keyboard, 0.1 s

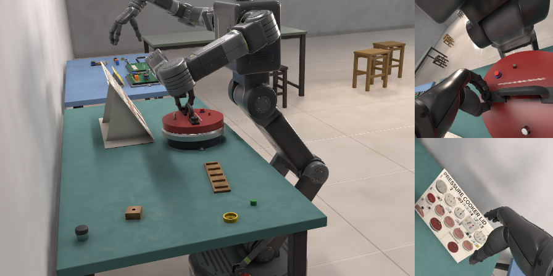R -351 251 1961, 0 100 0, -81 0 -59, 96, tips 15 -12 123, 21 106 124, 4 106 125, -13 107 122, -28 104 102. L -113 490 1743, 0 100 0, -74 0 -67, 23, tips 15 -25 124, 24 -63 126, 6 -63 125, -10 -40 66, -21 -39 59. Base. Camera 609, -2 34 94, 100 5 0

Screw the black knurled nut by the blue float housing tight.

L> d1 r1 e10 x14 thumb 1 -13 -3 index 0 6 -2 middle 0 7 -2 ring 0 -1 -1 little 0 0 -1
